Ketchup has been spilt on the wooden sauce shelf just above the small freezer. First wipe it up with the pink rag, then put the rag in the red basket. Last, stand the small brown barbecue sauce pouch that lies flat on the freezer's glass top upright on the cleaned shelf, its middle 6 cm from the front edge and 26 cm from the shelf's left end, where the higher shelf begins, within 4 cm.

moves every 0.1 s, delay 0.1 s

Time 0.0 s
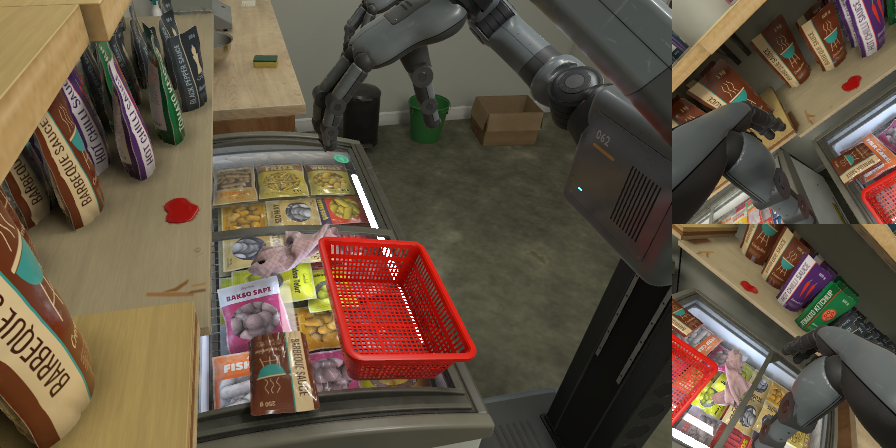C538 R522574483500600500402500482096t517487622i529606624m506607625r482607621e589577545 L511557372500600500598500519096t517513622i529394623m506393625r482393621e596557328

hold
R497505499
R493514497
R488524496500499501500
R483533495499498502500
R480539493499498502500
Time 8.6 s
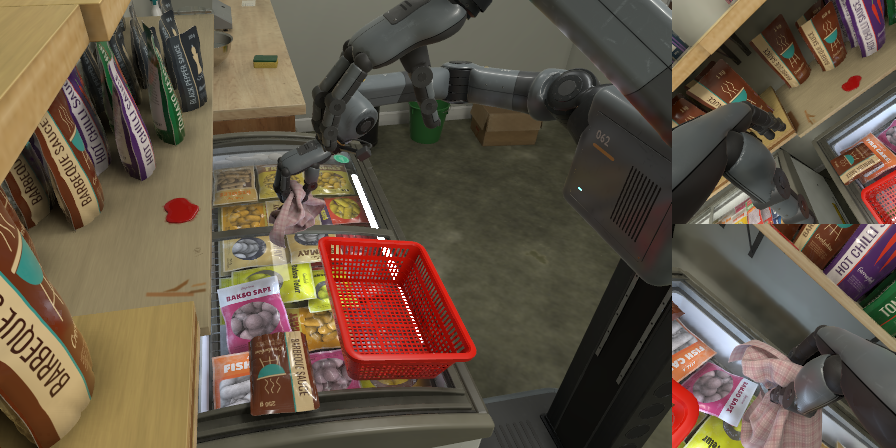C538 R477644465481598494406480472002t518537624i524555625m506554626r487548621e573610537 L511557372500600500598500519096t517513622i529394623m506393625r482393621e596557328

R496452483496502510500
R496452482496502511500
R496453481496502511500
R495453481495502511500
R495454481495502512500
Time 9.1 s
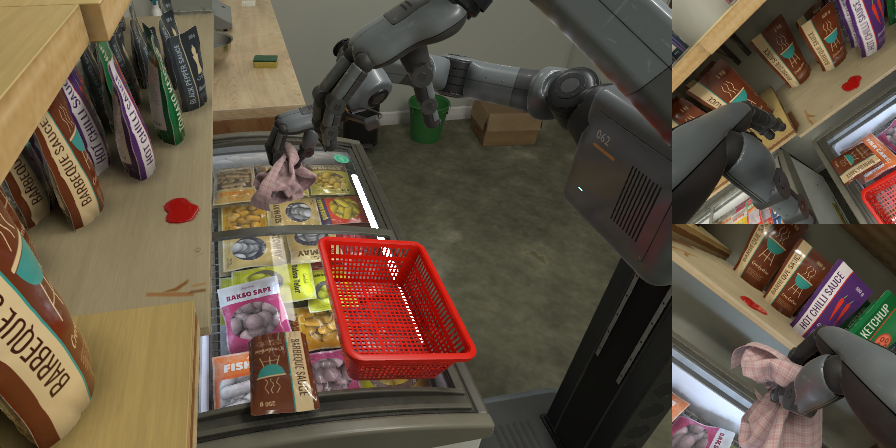C538 R474618455462591487411460478002t518537624i524556625m506554626r487548621e569606535 L511557372500600500598500519096t517513622i529394623m506393625r482393621e596557328

R494456481496503511500
R489458480496502510500t505538480
R484462478496502509500
R478470477497502508500m500485492
R472477476498501506500e479500470
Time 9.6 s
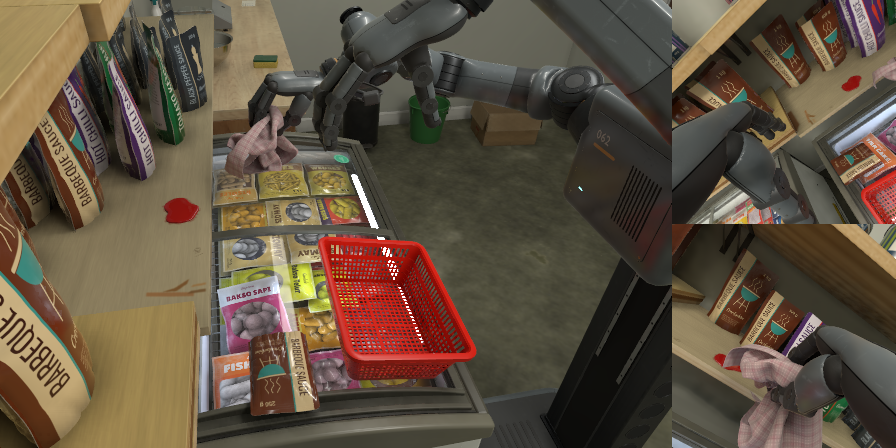C538 R467594443445581482420442486002t518538623i524556625m506555626r487548621e561602527 L511557372500600500598500519096t517513622i529394623m506393625r482393621e596557328

R467485476
R464492477500500502500
R464496479
R468497481
R475498485
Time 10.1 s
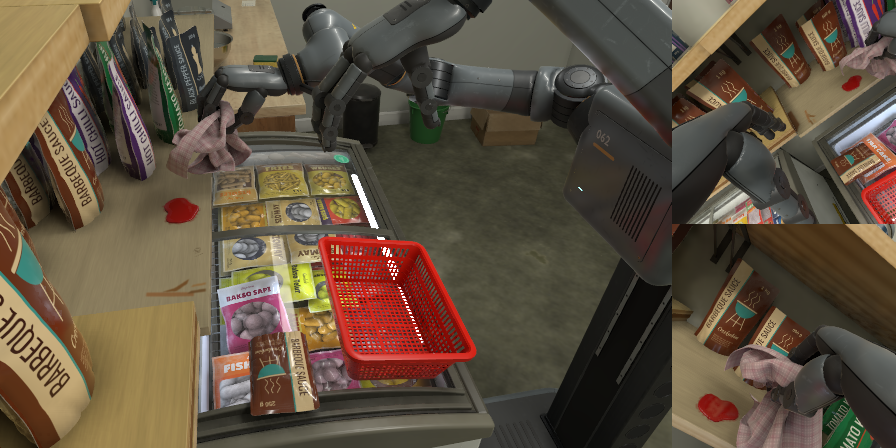C538 R449588431441579482422439487002t518538623i524556625m506555626r487548621e551599508 L511557372500600500598500519096t517513622i529394623m506393625r482393621e596557328

R483499490
R491500496
hold
hold
hold
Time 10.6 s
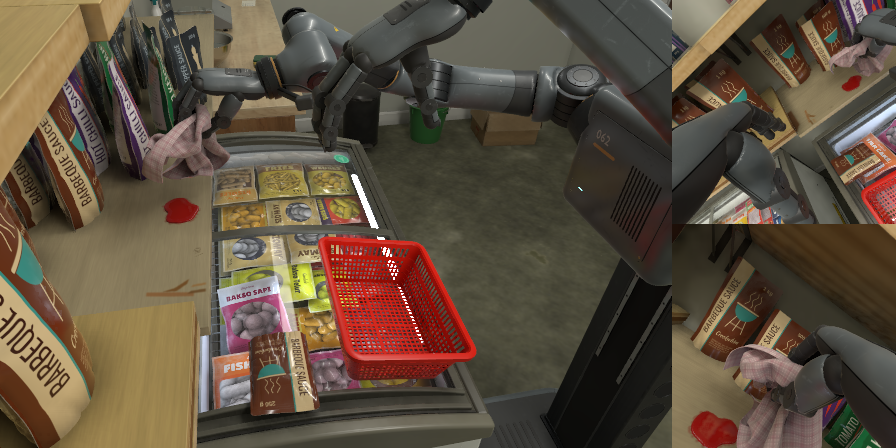C538 R443588427441579482422439487002t518538623i524556625m506555626r487548621e548597500 L511557372500600500598500519096t517513622i529394623m506393625r482393621e596557328

hold
hold
hold
hold
hold
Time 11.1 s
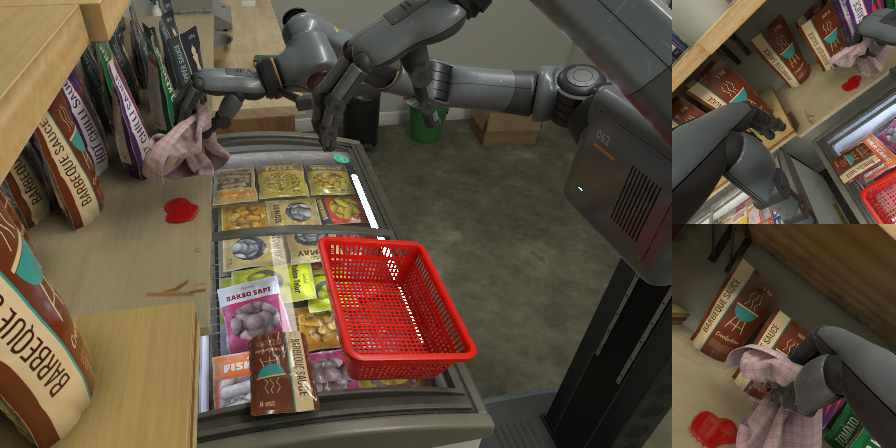C538 R443588427441579482422438487002t518538623i524556625m506555626r487548621e548597500 L511557372500600500598500519096t517513622i529394623m506393625r482393621e596557328

hold
hold
R500510500
R499521500499500500500
R498533500e502519503
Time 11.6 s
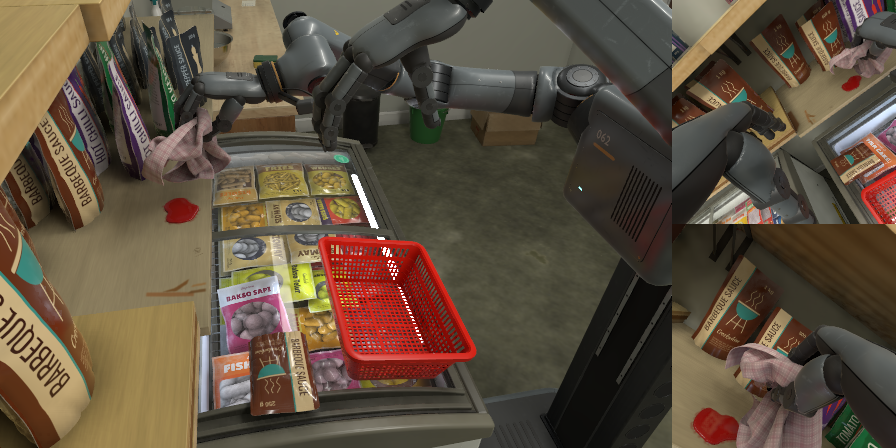C538 R443591427441579482422438487002t518538623i524556625m506555626r487548621e548598500 L511557372500600500598500519096t517513622i529394623m506393625r482393621e596557328

R497539500
R498536499
R499528500
R500520500
R501513500
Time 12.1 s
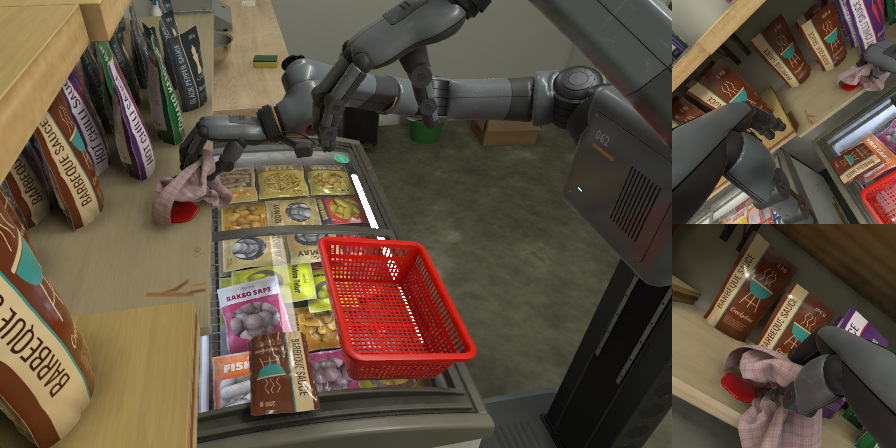C538 R441609427441578481422438487002t518538623i524556625m506555626r487548621e549607502 L511557372500600500598500519096t517513622i529394623m506393625r482393621e596557328

R501508500
hold
hold
hold
hold
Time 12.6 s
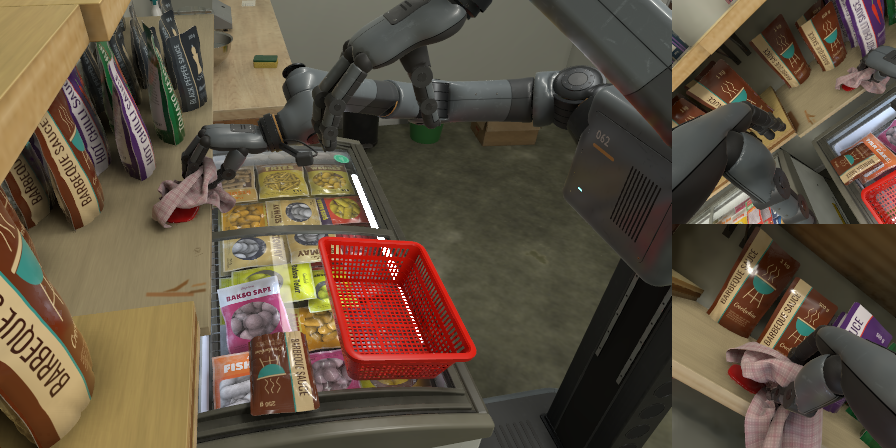C538 R441611427441578481422438487002t518538623i524556625m506555626r487548621e550608502 L511557372500600500598500519096t517513622i529394623m506393625r482393621e596557328

hold
hold
R500501500
R500502500
R500502500
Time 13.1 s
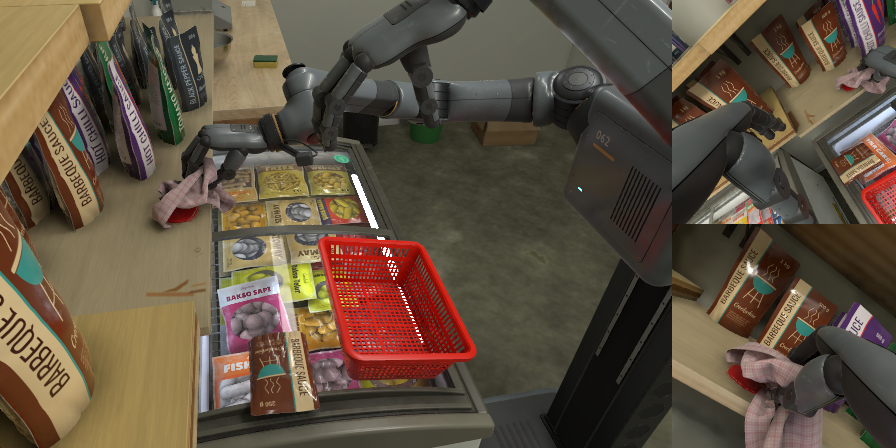C538 R441612427441578481422438487002t518538623i524556625m506555626r487548621e550608502 L511557372500600500598500519096t517513622i529394623m506393625r482393621e596557328

R500502499
R499502496
R498502494
R497502493
R497502493
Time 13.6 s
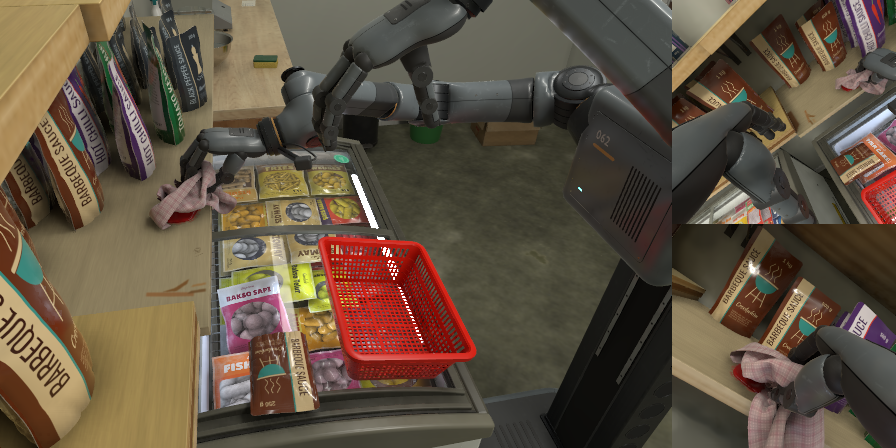C538 R441613425441578481422438487001t518538623i524556625m506555626r487548621e549609501 L511557372500600500598500519096t517513622i529394623m506393625r482393621e596557328

R497501493
R497501493
R497502493
R497502493
R497502493
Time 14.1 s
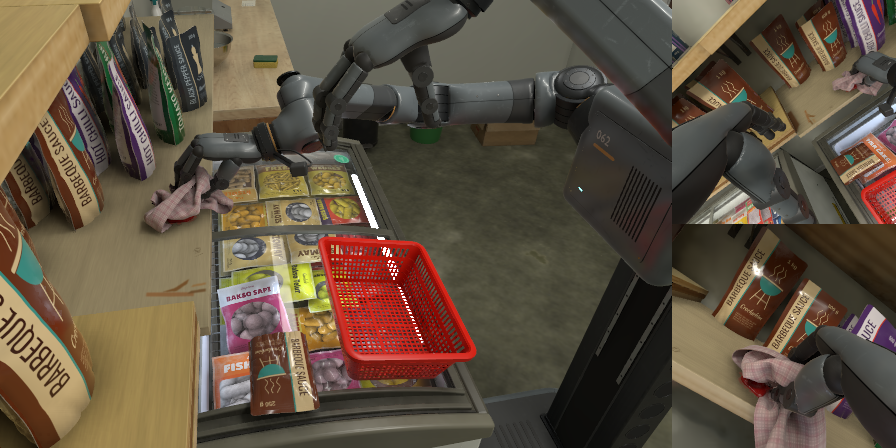C538 R439613421441578481422438487001t517538623i524556625m506555626r487548621e548608497 L512556372500600500598500519096t517513622i529394623m506393625r482393621e596557328

R497502493
R496502493
R496503493
R497503492
R497503492
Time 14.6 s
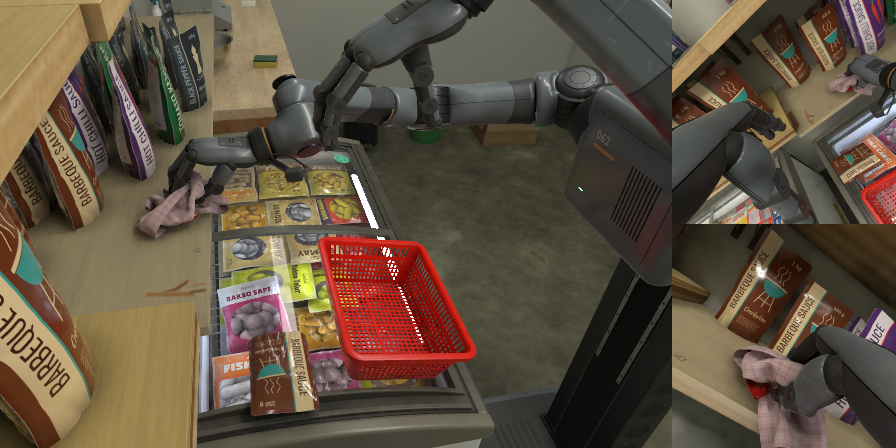C538 R438613418441578481422438487001t517538623i524556625m506555626r487548621e547607493 L512556372500600500598500519096t517513622i529394623m506393625r482393621e596557328

R496503493
R496503493
R496503492
R496503492
R496503493
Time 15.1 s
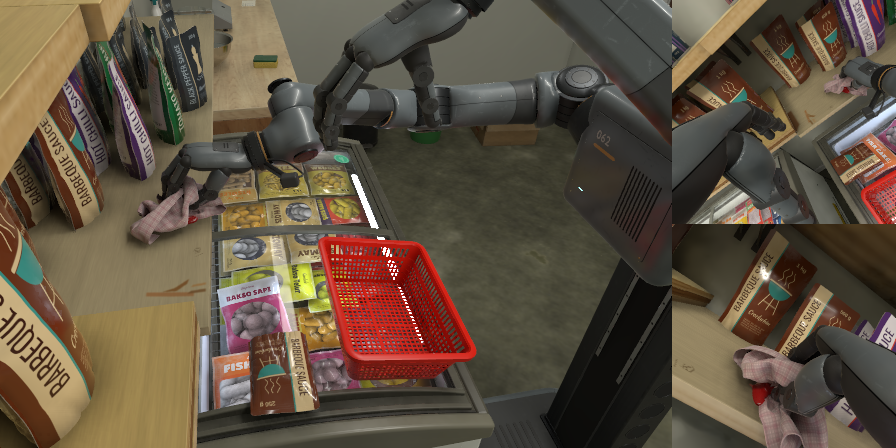C538 R436613414441578481422438487001t517538623i524556625m506555626r487548621e546606489 L512556372500600500598500519096t517513622i529394623m506393625r482393621e596557328

R496503493
R496503493
R496503493
R496503492
R496503493
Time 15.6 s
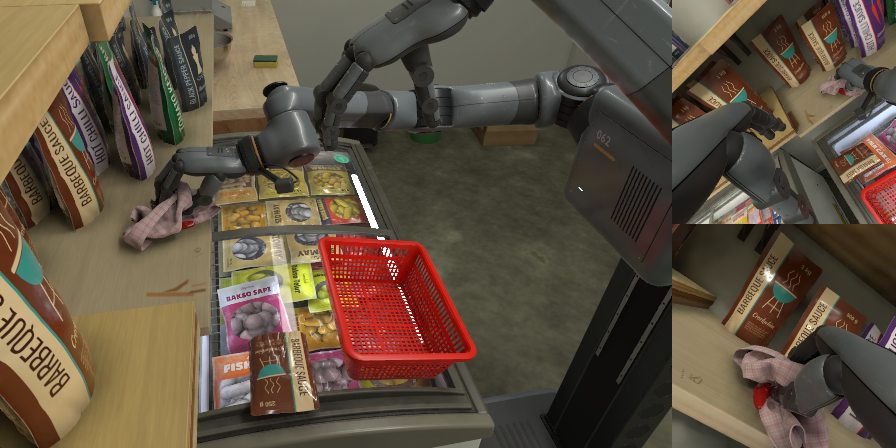C538 R435613410441578481422438487001t517538623i524556625m506555626r487548621e546604484 L512556372500600500598500519096t517513622i529394623m506393625r482393621e596557328

R497503493
R497503494
R498503496
hold
hold
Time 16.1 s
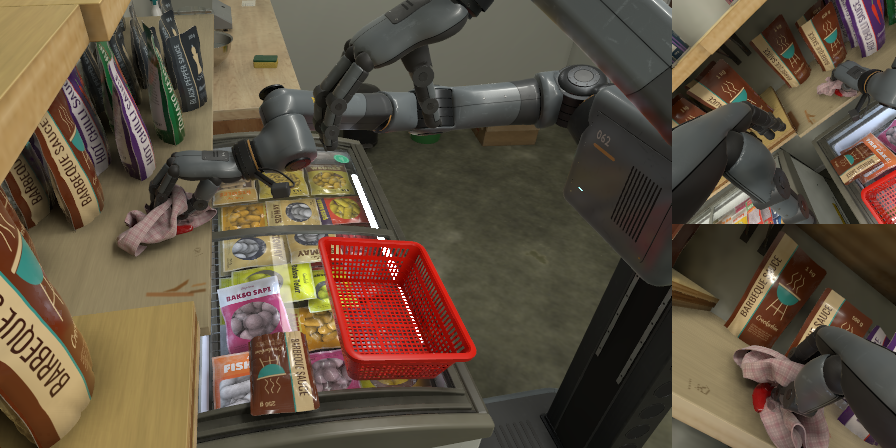C538 R434613407441578481422438487001t517538623i524556625m506555626r487548621e546603481 L512556372500600500598500519096t517513622i529394623m506393625r482393621e596557328

hold
hold
hold
R499493500
R499484500e499485501
